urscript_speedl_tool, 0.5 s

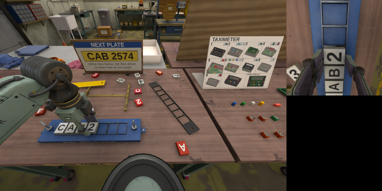R -222 371 199, 0 100 -1, 1 -1 -100, 46. Base. Head 0 45. Camera 421, 0 71 71, 100 0 0

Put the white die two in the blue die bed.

speedl(in_tool([0.000, 0.000, 0.002, 0.00, 0.00, 0.00]), a=5)
rq_move(137)
set_base([0.000, 0.000, 0.000])
set_head([0.00, 0.00])
